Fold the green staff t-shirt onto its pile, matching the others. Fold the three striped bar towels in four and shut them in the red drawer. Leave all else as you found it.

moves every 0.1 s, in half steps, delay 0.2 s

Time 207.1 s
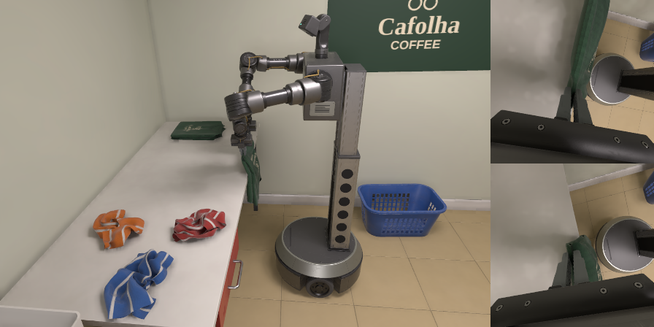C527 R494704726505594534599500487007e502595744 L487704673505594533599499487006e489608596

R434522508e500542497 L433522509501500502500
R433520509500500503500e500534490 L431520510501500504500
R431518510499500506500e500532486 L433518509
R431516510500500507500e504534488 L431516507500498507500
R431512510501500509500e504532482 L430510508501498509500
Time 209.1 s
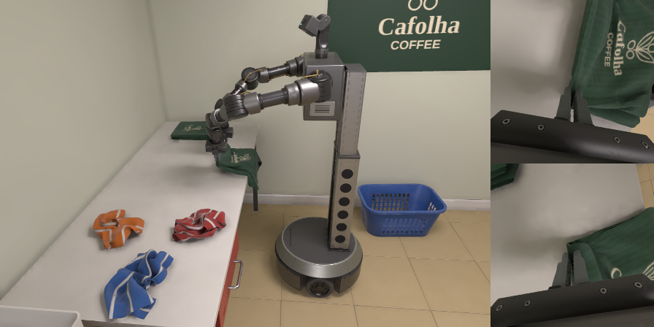C527 R461712730498594534599507487007e503613736 L454712678498594535599507487006e486614610

B503500500
B513500500
B527500500
B541500499
L490508500 B550500498
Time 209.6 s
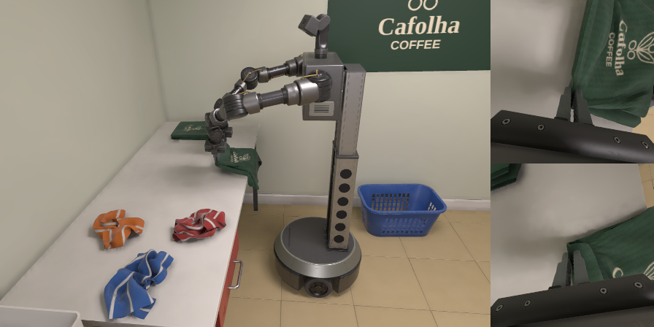C527 R457711730497594535599508488007e498613736 L450711678497594535599508487006e481614611

B556500498
B556500499
B550500499
B540500499
B527500500
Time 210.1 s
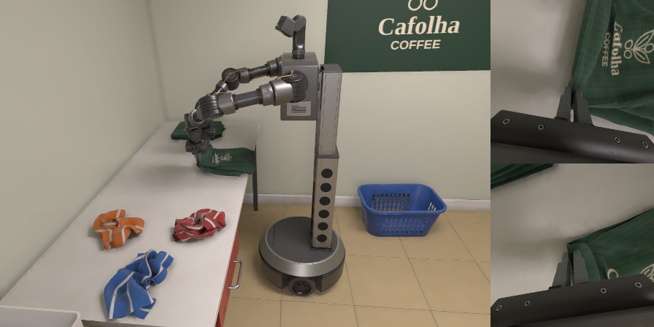C527 R426712734498594534599507487007e471613740 L419713682498594535599507487006e454614614

B513500500
hold
hold
hold
hold
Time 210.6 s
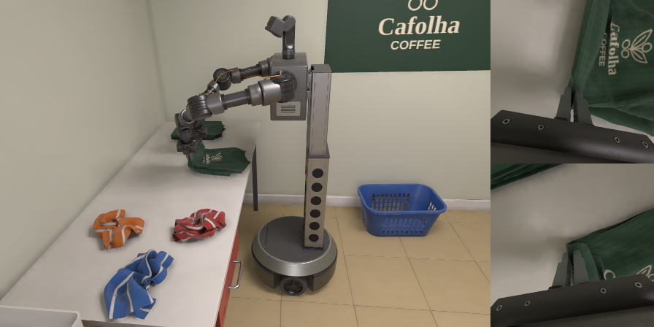C527 R422712735497594534599508487007e465613741 L415712683498594535599507487006e447614616

hold
hold
hold
hold
hold
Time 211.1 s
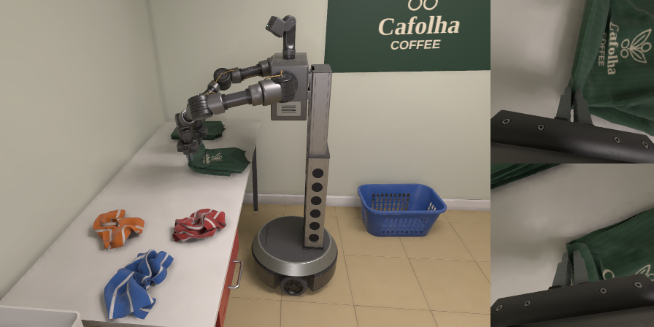C527 R422712735498594534599507487007e464613741 L415712683498594535599507487006e447614615

hold
hold
hold
hold
R481518504500500507500 L481518504500500507500
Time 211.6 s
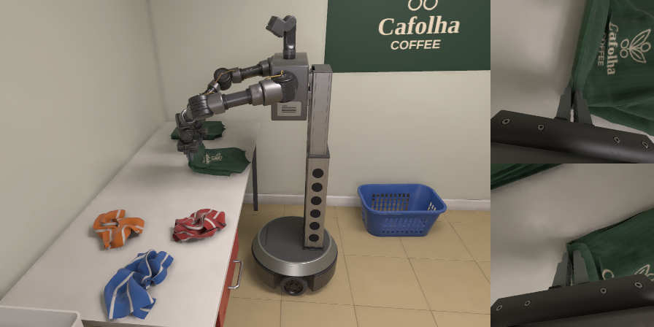C527 R422712735498594534599507487007e465613741 L415712683498594535599507487006e447614615

R460538506502500513500e514556478 L460538506502500516500
R459546507503500515500e517570476 L457546506502500516500
R469536505504500512508e518556477 L467536506501500512508
R482522503 L482522503502500506500
R491510501501500504523 L491508501501500504524
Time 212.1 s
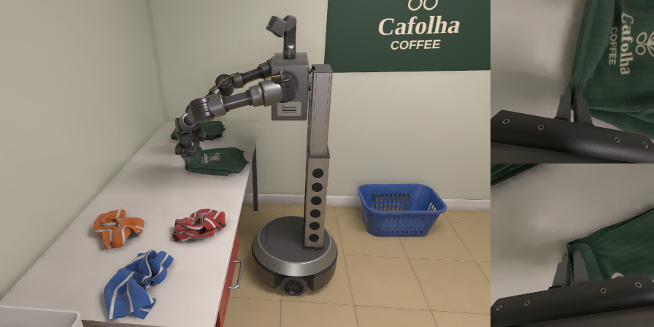C527 R415719736490593536598516487007e467624737 L408720684490593536598516487006e448619619

R496502501 L496500501
R493494500500500500516 L496494501500500500516
R496482501 L496480501
R498462501 L497462500
R504438499 L506438501
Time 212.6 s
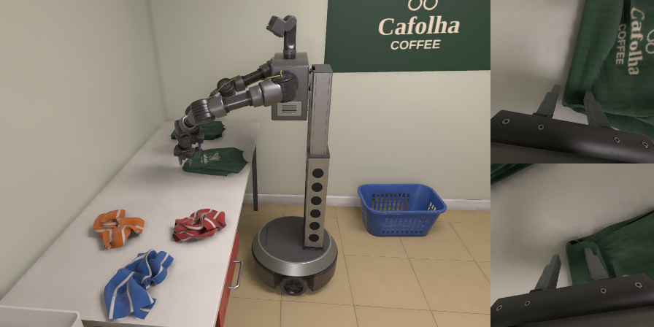C527 R413719736489593536598517487045e469626734 L406719684489593536598517487044e448620620

R512424499498500501500 L512424499
R515428504497500500500 L514426495497500500500
R519436509493500497500 L516438491493500497500
R524434513490500497500e489430571 L521434488490498497500
R532422517488498496500e493400576 L528422485488498496500
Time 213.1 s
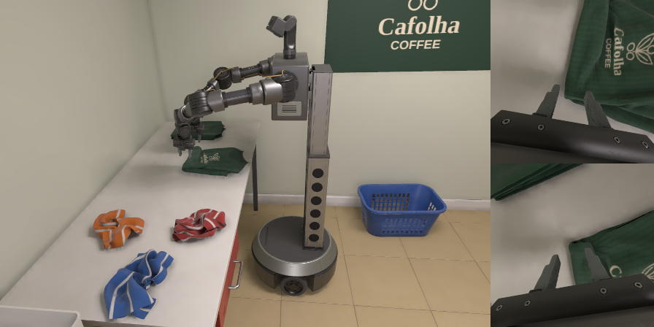C527 R415703737489593535598517487045e463610747 L408703683489593534598517487044e447608614

R544416517485498496500e501392580 L540416484485498496500
R557416518484498494500e509404589 L549416480484498494500
R563428516483498493500e516420584 L558428478484498494500
R566440517483498493500e521430581 L561440479482498496500
R569458514483500493500e522450580 L564460479481498494500
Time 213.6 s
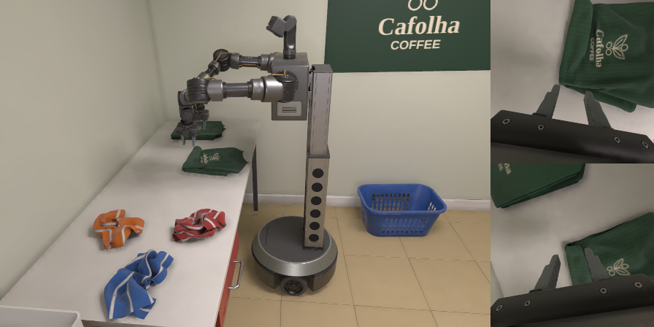C527 R426684741490597522598513487045e464587768 L418684678491597523598512487044e447591611

R575474513483500493500e524472581 L569472480483498493500
R583484510483500493500 L579482480484500492500
R590488509484500492500 L585486478484500492500
R590492505484500492500 L587492480484500492500
R581496504487498492500 L580494482485500493500
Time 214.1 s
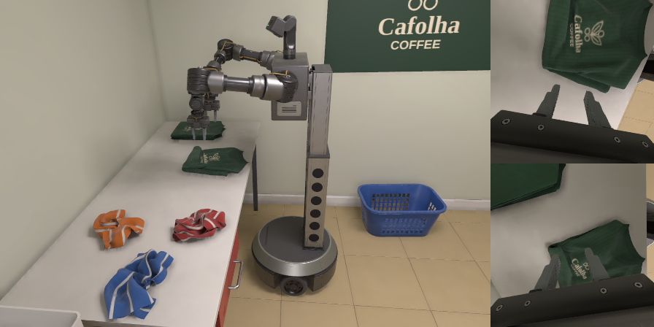C527 R446677744495600508599506487045e470579787 L436677673496600509599505487044e449582612

R566498502490498493500 L562498488488500494500
R547500501493500493500 L545500490492500496500
R526502501 L524500495
R510502500499500498500 L508500497499500498500
R502500499 L502500499
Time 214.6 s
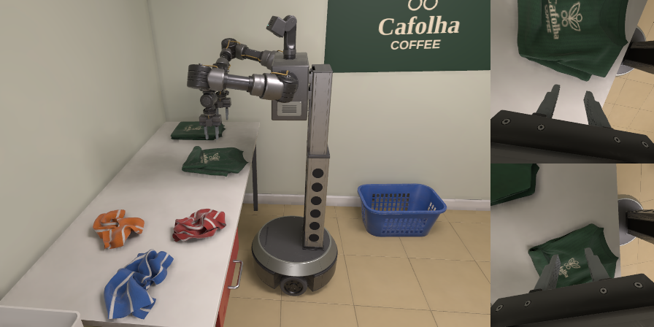C527 R460676745500600500599500487045e474580797 L450676670499600500599501487044e449580615

hold
hold
R506512498500502500500e498500497 L508512501
R514526495 L517526503500498500500e496512508
R521544492501504502500 L527544503
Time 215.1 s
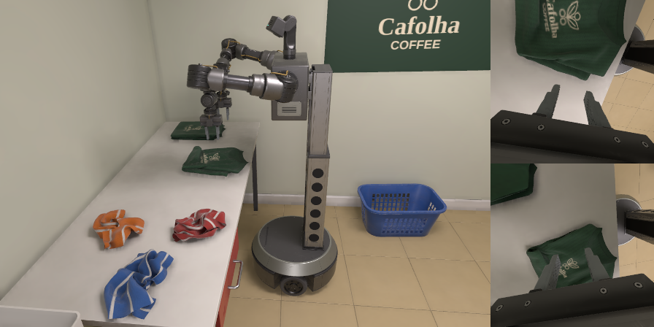C527 R461676744500600500599500487045e474580797 L451676670500600500599500487044e448581615

R525556487500506503497 L531554502500498500500
R530564486500508503500 L540564504500498500500
R532568487500508503500 L542570504500496500500
R533570488501508504500 L544570503500496500500
R535572487501508504500 L542570504500496500500
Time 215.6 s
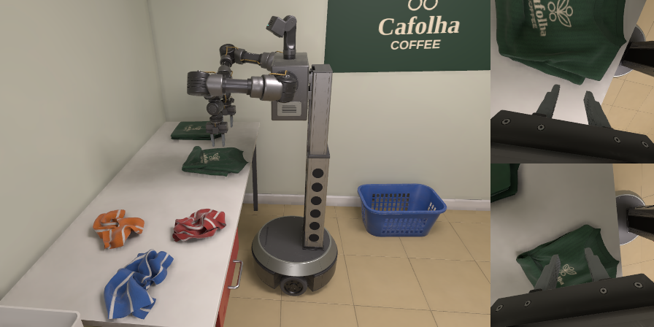C527 R467690742498600500598502482045e471591794 L459690671500600500599500489044e446591620

R534570486502508503500 L542570504
R534570486501508502496e490560473 L544572503500496500500
R534572486500508503500 L544572503
R532570487500508503500 L541570503500496500497
R532564487500506503500 L540564504e506558523
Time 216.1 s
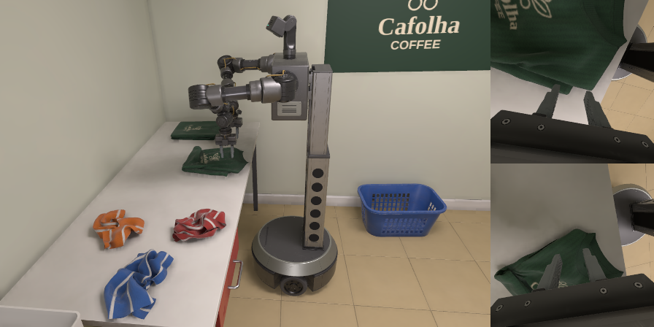C527 R476710738495600501596505474039e468607788 L471710672500600500600500492044e446608625

R527554490500506503500 L534554503500498500500
R521542492 L527540503
R515532494501504502500 L520532500
R508526497 L510528500
R502526499 L503528498
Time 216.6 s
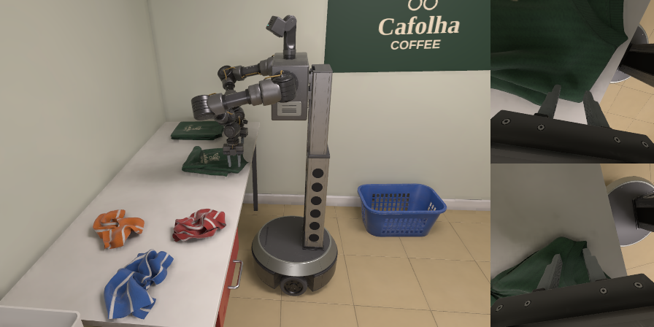C527 R482721736494600502595506470039e469620784 L478721673500600500600500493041e448620630

R500524500 L500524500
R501522502 L498520501
R500518500 L500516500
R500514500 L500514500
R500508500500500500497
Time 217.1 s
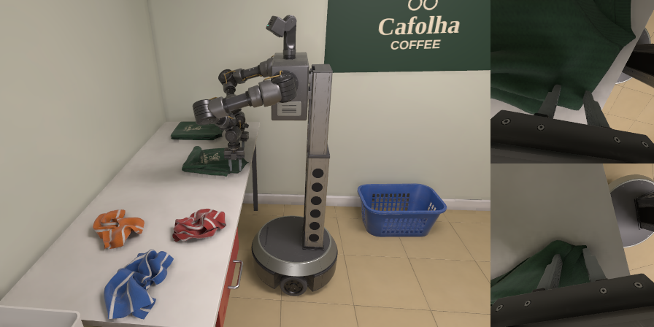C527 R482727736494600502595507470039e470625784 L478727673500600500600500493041e449625629

R500506500500500500509
hold
hold
hold
hold
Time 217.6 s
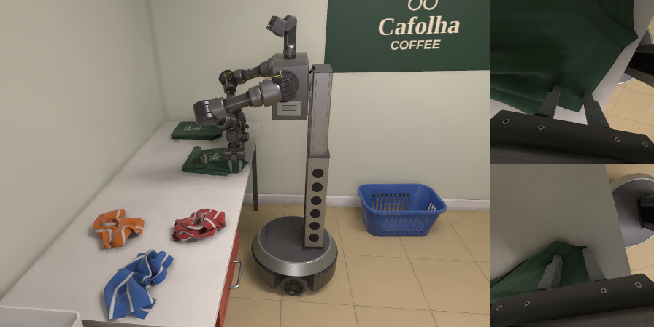C527 R482727736492600502595508470038e470626783 L478727673499600500600501494041e449625630

hold
R498506501498500497495 L500506500500500497495
R497506502498500497490 L497506500500500497490
R496506501500500497500 L494506502
R496506501500500497490e497496495 L494506502500500497490
R496506501 L496506501500500497494
R496506501500500497497 L496506501500500497490
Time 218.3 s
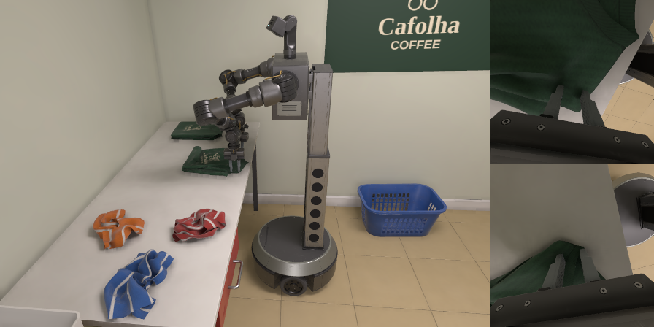C527 R481727736492600502595508470022e470625784 L477727673499600500600501494030e449625629

L496506501
R496506501499500498495 L496508501500500497494
R493508500 L493508500
R493508500499500498495 L493508500500500497494
R493506500 L491508501
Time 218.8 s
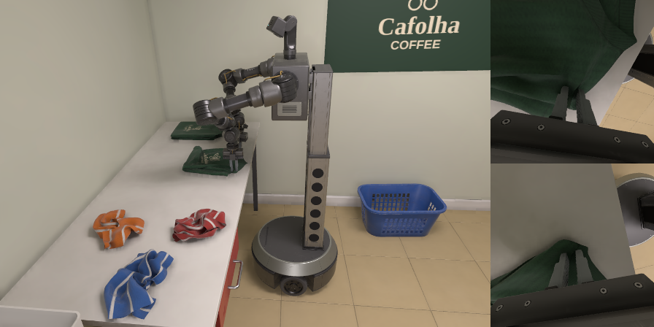C527 R480727736493600502595508470014e469624784 L476727673500600500600500494015e449625629

R494508499500500497497 L493508500500500500497
R493508500 L493508500
R494506499 L493508500
hold
R496508501
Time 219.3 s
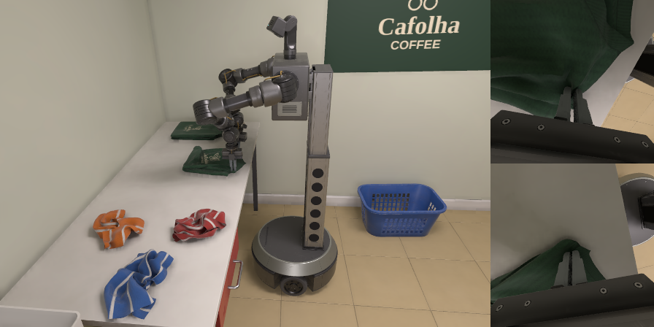C527 R479727736493600502595508470003e469624784 L475727673500600500600500493007e449624629

hold
hold
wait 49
R496494501499500498500 L494496499
R493480500499498498500 L494480499
R489462498499496496500 L492462499
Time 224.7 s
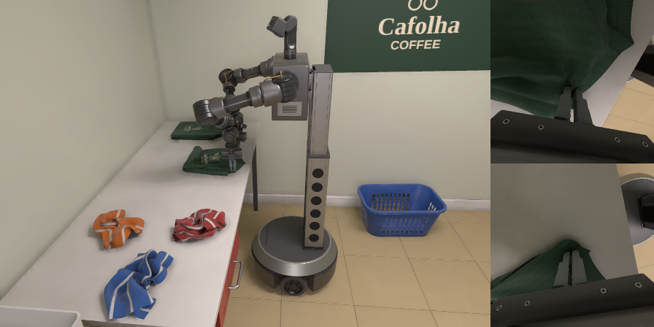C527 R478726736493600502595507470003e469623784 L474726673500600500600500494006e449624628

R490448497499496496495 L492446499
R489436495499496496500 L489438498
R488434494499496496500 L485434496e490440490
R481434494499494496500 L479432495e492434489
R477436492498494497500 L475434493e493432483
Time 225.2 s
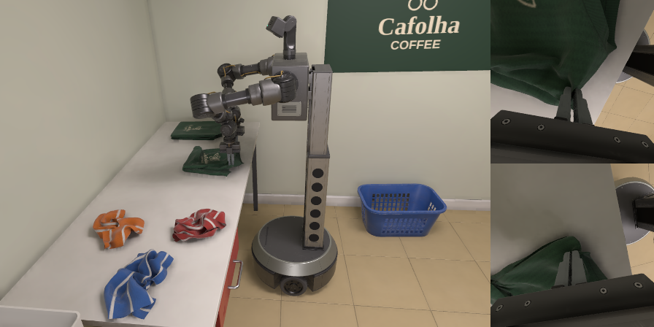C527 R475712735497600501596503473002e468613786 L471712672500600500600500494006e446613627

R471436491499494498500 L471436491
R470436489500494497500 L466436490
R469438488500494497500e497438492 L465438488
R469440488499494496500 L464440487
R465442488499494498500 L462444488
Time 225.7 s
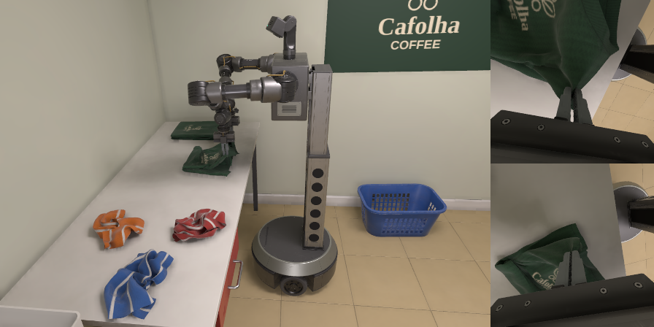C527 R468696733499600500598501478002e467598785 L463696670500600500600500494006e446597621

R463442489499494498500 L460448489
R460444489500494500500 L460450489
R459446487500494500500 L460452489
R462450488500494500500 L460458489
R465456488500494500500 L465466488
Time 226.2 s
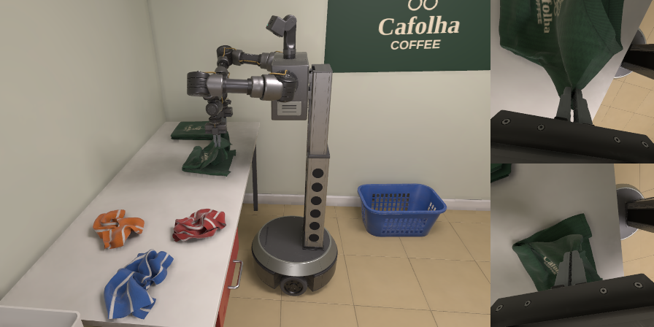C527 R460683730500600500599500483002e467586784 L454684668500600500600500494006e448586614

R473468493500494500500 L473476493
R479478495 L479482495
R490490497
hold
hold
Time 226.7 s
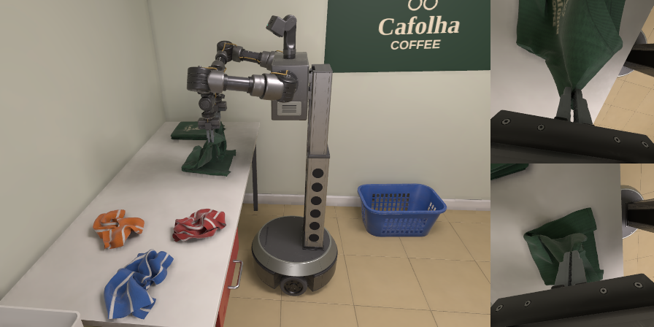C527 R453676728500600500599500487002e468581782 L448678666500600500600500494006e449582611

hold
L500500500
hold
hold
hold
